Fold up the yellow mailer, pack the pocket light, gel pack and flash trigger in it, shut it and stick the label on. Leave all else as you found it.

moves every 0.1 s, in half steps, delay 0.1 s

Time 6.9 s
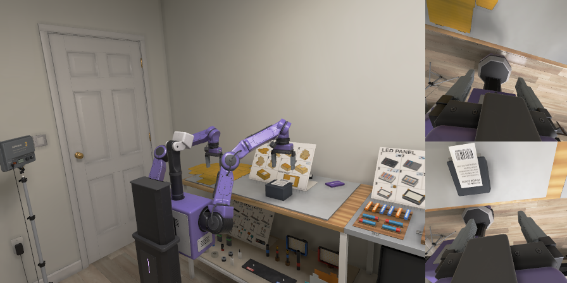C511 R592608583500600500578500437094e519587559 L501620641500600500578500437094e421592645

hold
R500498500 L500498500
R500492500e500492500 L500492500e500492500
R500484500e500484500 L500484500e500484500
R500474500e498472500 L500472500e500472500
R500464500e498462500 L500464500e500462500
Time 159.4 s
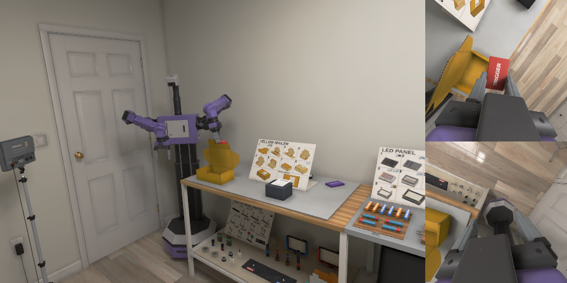C511 R409617708500600500401500514084e342540754 L511584672521597492463500407041e527522755

Le418444509
Le430458507
hold
hold
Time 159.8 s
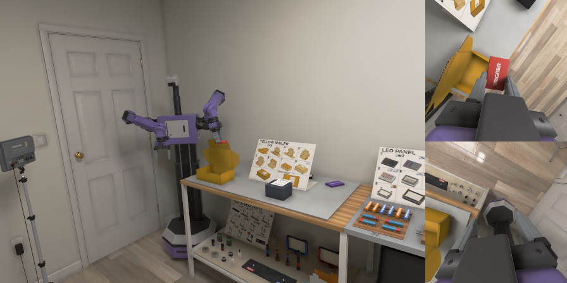C511 R409617708500600500401500514084e342540754 L511584672521597492464500407041e515513757

hold
hold
hold
hold
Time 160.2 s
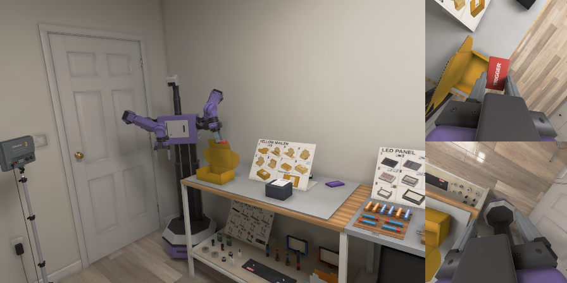C511 R409617708500600500401500514084e342540754 L511584672521597491464500407041e512511757

L477518523500480500500
L456540546500460500500
L437558565502444498500
L431566573502438496500
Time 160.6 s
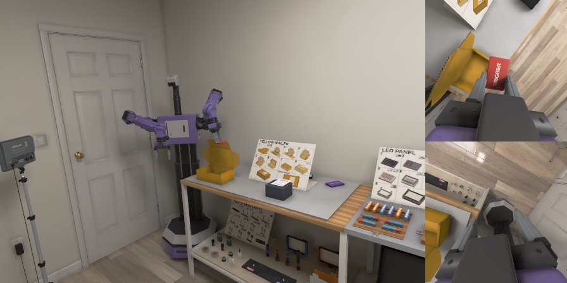C511 R409617707500600500401500514084e342540754 L509586674522597493471500404041e510510758

L429570575502436496500
L431574575500438494500e428486501
L435582575500440494500
L439590574500442494500
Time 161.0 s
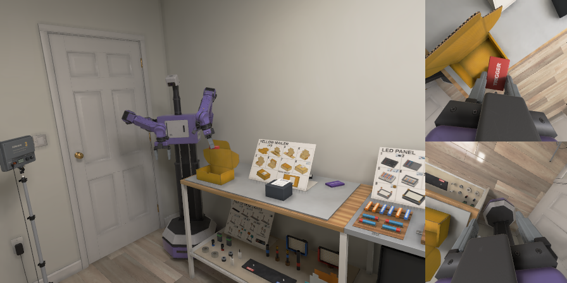C511 R409617708500600500401500514084e342540754 L498597686525597502505500400041e498507759

L447606574500448496500
L455618570500456498500
L468630563500466500500e439530464
L482630555500476502500
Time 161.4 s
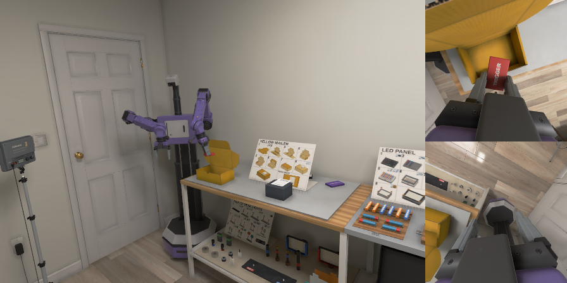C511 R409617708500600500401500514084e342540754 L489613697527596509534499406041e487508756

L494598538
hold
L498520508
hold
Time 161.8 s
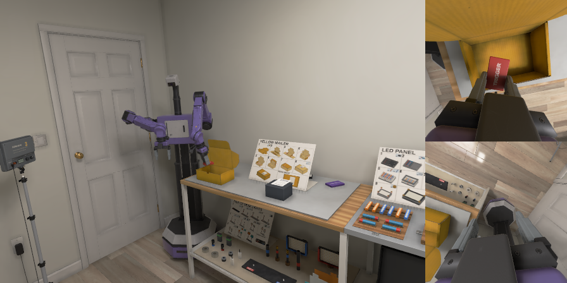C511 R409617707500600500401500514084e342540754 L487630704525596512544500410041e481513751

hold
hold
hold
hold
hold
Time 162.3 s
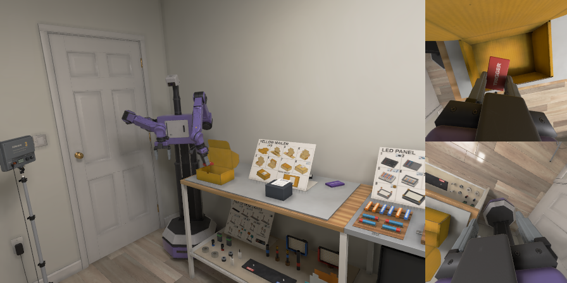C511 R409617707500600500401500514084e342540754 L486631705525596512544500410041e481513751

L500498498
hold
hold
L500500500
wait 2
L504532510
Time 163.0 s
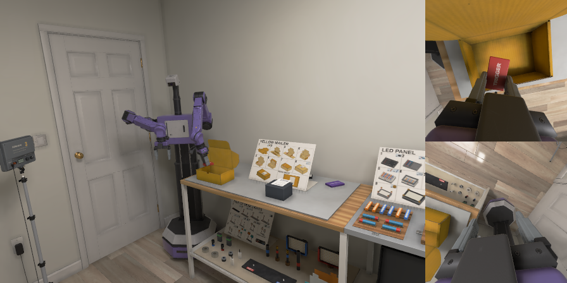C511 R409617708500600500401500514084e342540754 L487631704525596512544500410041e481513751

L509564518500498500500
L513590522
L515596517
L510590512
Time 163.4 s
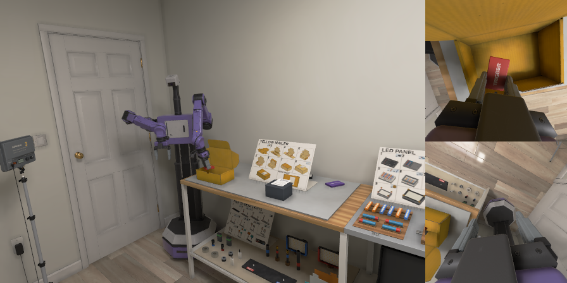C511 R409617708500600500401500514084e342540754 L488640707525596512544500410041e479516747

L506580508
L502566504e493544466
L500552502e495536474
L500536500e499526482
